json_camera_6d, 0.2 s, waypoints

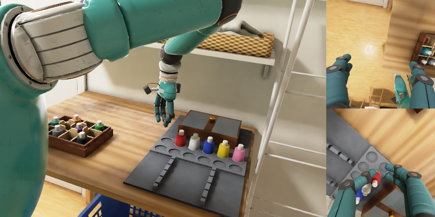R 2 40 927, -10 91 41, -40 -41 82, 19, tips 0 -19 146, 12 18 146, -12 17 147. L -602 -140 976, -9 92 38, 96 18 -22, 126, tips 0 75 145, 12 -74 147, -12 -74 147. Base. Camera 498, 8 -92 -38
{"right": {"position": [0.002, 0.040, 0.927], "rotation": [-0.910, 0.083, -0.407, -0.404, -0.409, 0.818], "gripper": 0.019, "thumb": [0.000, -0.019, 0.146], "index": [0.012, 0.018, 0.146], "middle": [-0.012, 0.017, 0.147]}, "left": {"position": [-0.602, -0.140, 0.976], "rotation": [0.273, -0.345, 0.898, 0.958, 0.181, -0.222], "gripper": 0.126, "thumb": [0.000, 0.075, 0.145], "index": [0.012, -0.074, 0.147], "middle": [-0.012, -0.074, 0.147]}, "base": [0.000, 0.000, 0.000]}

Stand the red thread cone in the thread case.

{"right": {"position": [0.065, 0.055, 0.939], "rotation": [-0.907, 0.087, -0.411, -0.409, -0.405, 0.817], "gripper": 0.019, "thumb": [0.000, -0.019, 0.146], "index": [0.012, 0.017, 0.147], "middle": [-0.012, 0.017, 0.147]}, "left": {"position": [-0.602, -0.141, 0.976], "rotation": [0.272, -0.345, 0.898, 0.959, 0.176, -0.223], "gripper": 0.126, "thumb": [0.000, 0.075, 0.145], "index": [0.012, -0.074, 0.147], "middle": [-0.012, -0.074, 0.147]}, "base": [0.000, 0.000, 0.000]}
